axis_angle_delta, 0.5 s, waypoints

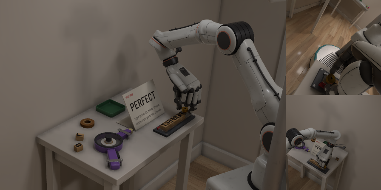R 597 -16 51, 0 1 -100, -92 -38 0, 17, tips 20 39 176, 24 91 178, 10 64 99, -14 59 88, -31 57 80. Camera -776 1040 993, 76 -47 -46, -50 -87 6

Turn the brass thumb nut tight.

position: 0.0 0.0 0.0; gripper: 0.0; thumb: -1.0 1.9 -0.1; index: 1.2 -1.8 -0.3; middle: 0.0 0.0 -0.1; ring: 0.0 0.0 0.0; little: 0.0 0.0 0.0
